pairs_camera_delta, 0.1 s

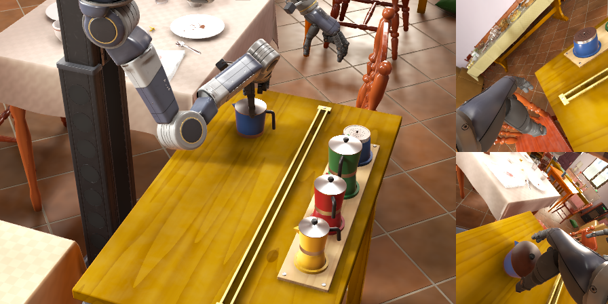R 63 -139 2006, -1 81 59, -7 -59 81, 96, tips 15 -12 123, 24 106 124, 6 107 125, -10 40 66, -22 39 59. L 281 -289 2104, 0 81 58, -93 -20 29, 87, tips 15 4 124, 24 -98 125, 6 -98 125, -10 -41 66, -22 -39 59. Base. Camera 1159, 0 -81 -59

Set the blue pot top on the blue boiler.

R: position x=+1 y=+11 z=+8 rotation rx=-0.1 ry=+0.2 rz=-0.2 thumb thumb_x=+0 thumb_y=+0 thumb_z=+0 index index_x=+0 index_y=+0 index_z=+0 middle middle_x=+0 middle_y=+0 middle_z=+0 ring ring_x=+0 ring_y=-1 ring_z=+0 little little_x=+0 little_y=+0 little_z=+0 | L: position x=+0 y=+0 z=+0 grip=+1 thumb thumb_x=+0 thumb_y=+1 thumb_z=+0 middle middle_x=+0 middle_y=+0 middle_z=+0 ring ring_x=+0 ring_y=+0 ring_z=-1 little little_x=+0 little_y=+0 little_z=-1 | base forward=+0 left=+0 turn_left=+0.0
